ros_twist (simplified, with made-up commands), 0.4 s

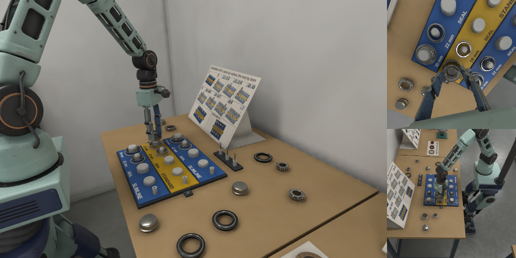R 406 236 61, 0 -1 -100, -71 -70 0, 52. Base. Camera 188 -591 435, 39 83 -40, 89 -45 -6

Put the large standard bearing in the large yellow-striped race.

twist: {linear: {x: -0.002, y: -0.002, z: -0.040}, angular: {x: 0.00, y: 0.00, z: 0.00}}
gripper: {position: 0.043}
cmd_vel: {linear: {x: 0.000, y: 0.000}, angular: {z: 0.000}}
